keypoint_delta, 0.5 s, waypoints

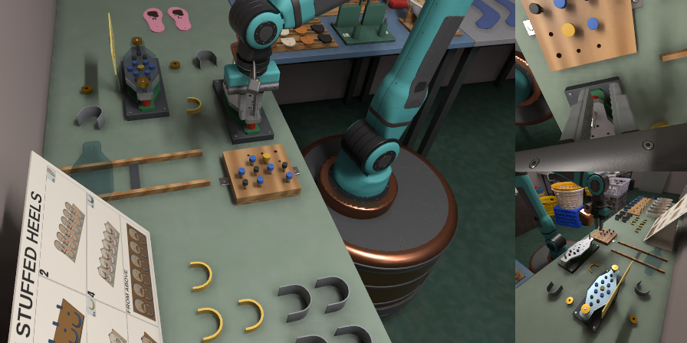R 24 626 783, 0 100 1, -97 0 -26, 21. Camera 1512, 5 72 69, 100 -7 0

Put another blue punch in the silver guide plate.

R514557431500500499500500499
